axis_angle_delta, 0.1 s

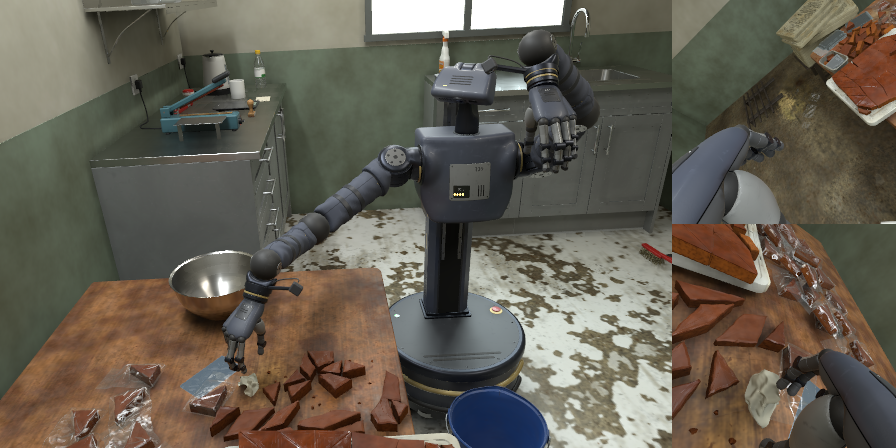R 626 -631 661, 0 0 -100, 83 -56 0, 54, tips 15 12 124, 24 80 125, 6 81 125, -10 40 67, -21 39 60. L 606 -5 1109, 0 0 -100, -100 0 0, 96, tips 15 12 123, 21 -106 124, 4 -106 125, -13 -107 122, -28 -104 102. Camera 1585 -420 1433, -91 0 -42, 2 100 -5

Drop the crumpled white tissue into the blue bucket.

right position: 0.8 0.0 -0.4; rotation: 0.01 0.01 1.00 1.2; gripper: 4.5; thumb: 0.0 0.5 0.0; index: 0.0 -0.2 -0.1; middle: 0.0 -0.2 -0.1; ring: 0.0 0.1 -0.1; little: 0.0 0.0 -0.1
left position: 0.0 0.0 0.0
